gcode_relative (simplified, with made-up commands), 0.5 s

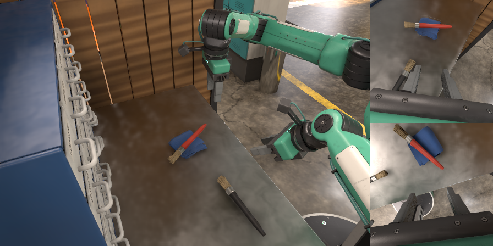R 462 -425 209, 0 0 -100, -15 -99 0, 60. L 431 -206 160, 27 -65 -71, -92 -39 0, 40. Camera 796 188 673, -27 -71 -65, -92 38 -3

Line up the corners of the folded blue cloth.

M2
